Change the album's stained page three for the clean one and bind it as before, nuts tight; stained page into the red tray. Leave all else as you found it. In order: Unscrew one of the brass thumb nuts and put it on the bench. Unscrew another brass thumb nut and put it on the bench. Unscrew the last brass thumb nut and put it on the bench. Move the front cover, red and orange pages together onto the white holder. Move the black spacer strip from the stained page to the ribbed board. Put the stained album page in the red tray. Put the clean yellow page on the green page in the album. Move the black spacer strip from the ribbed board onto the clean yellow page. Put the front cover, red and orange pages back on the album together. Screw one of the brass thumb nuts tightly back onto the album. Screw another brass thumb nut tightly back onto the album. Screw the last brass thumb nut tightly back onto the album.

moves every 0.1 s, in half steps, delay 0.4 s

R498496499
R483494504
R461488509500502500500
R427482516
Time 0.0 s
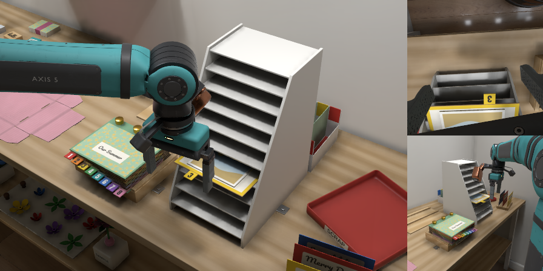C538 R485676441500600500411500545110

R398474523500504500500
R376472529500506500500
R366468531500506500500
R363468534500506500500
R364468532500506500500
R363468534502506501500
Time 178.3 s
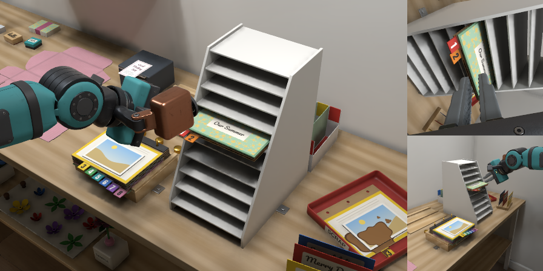C538 R485654457568555550534417545011

R502544505539476476500
R503550512538472482500
R506554520536468487500
R512546527529472493500
R519534532520478498500
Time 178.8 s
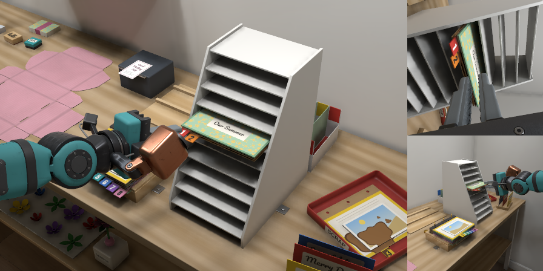C538 R485661456574524563511403523011

R515516526512486498500
hold
hold
hold
hold
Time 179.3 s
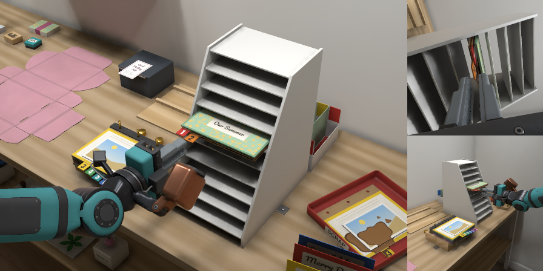C538 R487671460562502579500400502011

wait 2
R506496507
R511496514
R515496522
R511498524
R507498523
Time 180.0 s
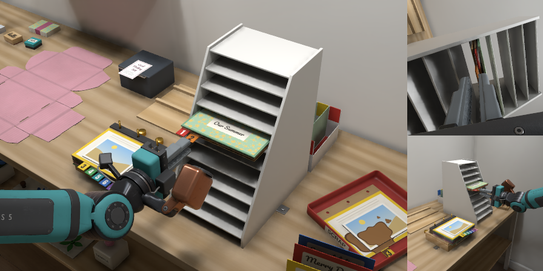C538 R489672462559500581500400500011

R505496519
R503494514
R501492507
hold
hold
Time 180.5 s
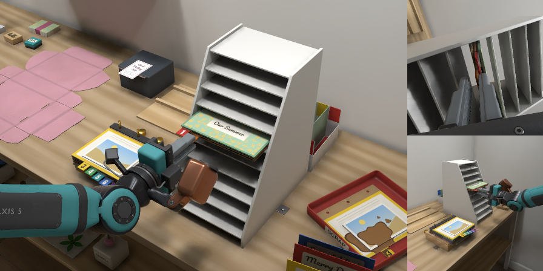C538 R491672466559500580500400500011

R498496499
R498496499500500500489
hold
hold
hold
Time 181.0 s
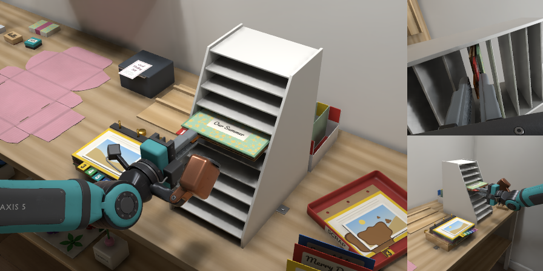C538 R492671468559500580500400500011

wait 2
R484492482
R470488463
R452486435
R437488418
R431492409
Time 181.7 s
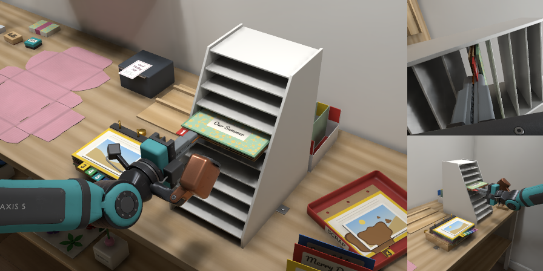C538 R492671468559500580500400500001

R428494405
R426496409
R421496416
R407496453
R393496495
